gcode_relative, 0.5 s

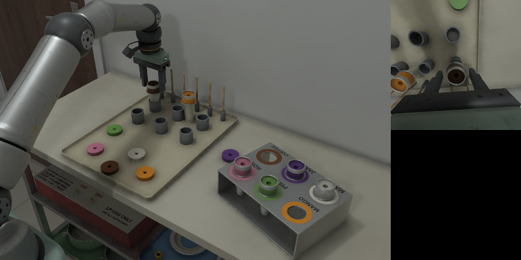R 709 169 97, 0 0 -100, 0 100 0, 62. Base. Camera -154 -628 735, 66 49 -57, 58 -81 -2

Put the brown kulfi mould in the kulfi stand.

G91 G1 X-0.3 Y0.9 Z3.9 A0.0 B0.0 C0.0 S31.3
